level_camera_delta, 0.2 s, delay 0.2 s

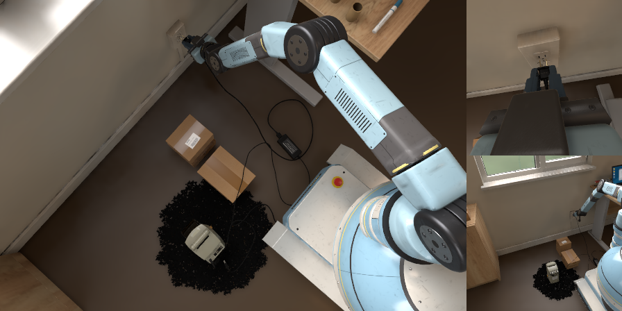R -135 1372 618, -60 60 53, 66 -1 75, 20. Camera 1764, 2 99 14, 100 -2 0

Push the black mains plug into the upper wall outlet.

R492500507500500500480
